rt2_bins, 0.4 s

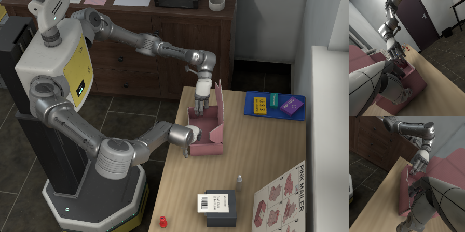R 569 -87 801, 0 0 -100, 17 99 0, 81, tips 11 3 134, 23 101 135, 6 99 135, -11 99 132. L 581 129 781, 3 -28 -96, -5 96 -28, 6, tips 18 -46 132, 24 -73 134, 6 -62 138, -11 -47 61. Base. Camera 806 -1146 2259, -17 63 -76, 98 19 -6

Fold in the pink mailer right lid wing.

0 108 132 128 128 127 105 59 128 128 128 130 126 128 128 128 128 128 128 128 128 128 128 128 128 128 255 128 128 128 128 128 128 128 128 128 128 128 128 128 128 128
